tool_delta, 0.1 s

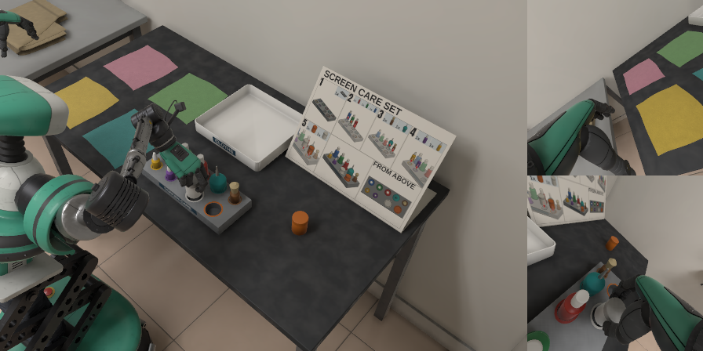R -186 1036 887, 2 100 -1, 83 -2 -55, 35, tips 15 21 124, 24 71 125, 6 71 125, -10 43 56, -22 42 51. L -761 909 1347, 0 100 0, -56 0 -83, 96, tips 15 12 123, 21 -106 124, 4 -106 125, -13 -107 122, -28 -104 102. Base. Camera 1124, 1 75 66, 100 -1 0

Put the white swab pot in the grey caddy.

R499501501502501500485t501515497i499493499m500494498r500500500l500500500 L500500500
